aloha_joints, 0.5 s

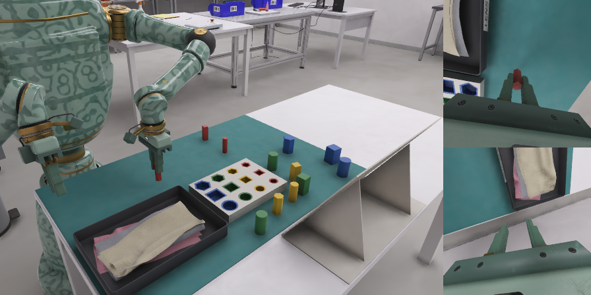R joints 41 17 -31 116 136 157 61, 496 -159 906, 34 0 -94, 94 0 34, 39. L joints 93 31 -109 104 102 -82 8, 450 126 823, 0 -1 -100, -100 2 0, 17. Torso joints 297. Base. Camera 1206 -291 1367, -65 58 -49, 66 75 1
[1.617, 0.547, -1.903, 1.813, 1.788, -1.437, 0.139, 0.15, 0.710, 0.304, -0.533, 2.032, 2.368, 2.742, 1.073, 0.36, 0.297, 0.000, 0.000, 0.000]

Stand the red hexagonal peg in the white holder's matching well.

[1.658, 0.731, -1.859, 1.749, 1.889, -1.482, -0.119, 0.00, 0.710, 0.304, -0.533, 2.032, 2.368, 2.742, 1.073, 0.36, 0.297, 0.000, 0.000, 0.000]
